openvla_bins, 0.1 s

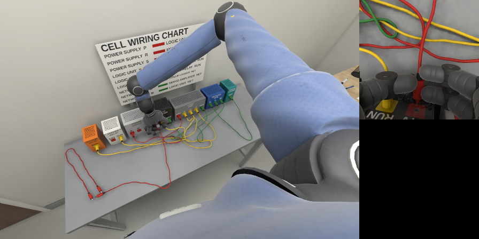R -127 64 939, 14 56 82, -88 45 -15, 3, tips 0 -14 159, 15 9 161, -15 13 161. Base. Head -26 52. Camera 828, 0 -62 -79

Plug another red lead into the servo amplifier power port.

127 126 130 129 127 127 0 128 128 128 128 128 128 128 128 128 128 128 128 128 128
